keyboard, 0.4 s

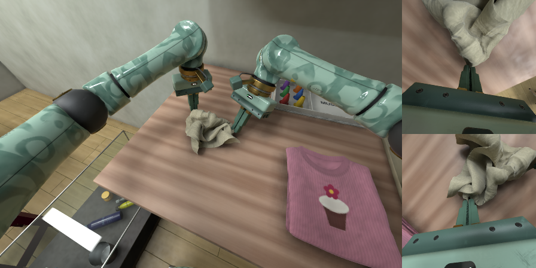R 110 361 325, -33 92 -23, -58 0 81, 2. L -26 362 421, 1 100 1, -96 1 -29, 2. Base. Head 8 50. Camera 395, 0 77 64, 100 0 0

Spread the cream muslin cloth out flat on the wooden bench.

R> a1 r59 s25 i11 q2 l11 L> a32 r60 s52 i4 q2 l1 x2
